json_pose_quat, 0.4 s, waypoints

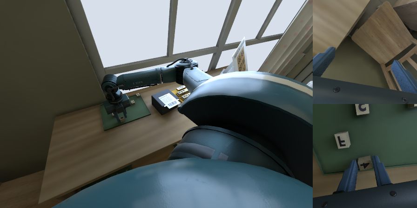R 470 -237 813, 1 0 -100, -33 -95 0, 30. L 549 172 1050, 0 0 -100, 0 100 0, 110. Base. Head -50 45. Camera 82 -62 1293, 46 -54 -71, -76 -65 0
{"right": {"position": [0.470, -0.237, 0.813], "rotation": [0.001, -0.986, 0.165, -0.002], "gripper": 0.030}, "left": {"position": [0.549, 0.172, 1.050], "rotation": [0.000, 0.000, -1.000, 0.000], "gripper": 0.110}, "base": [0.000, 0.000, 0.000], "head": [-0.866, 0.785]}

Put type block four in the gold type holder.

{"right": {"position": [0.470, -0.237, 0.810], "rotation": [0.001, -0.986, 0.166, -0.003]}}
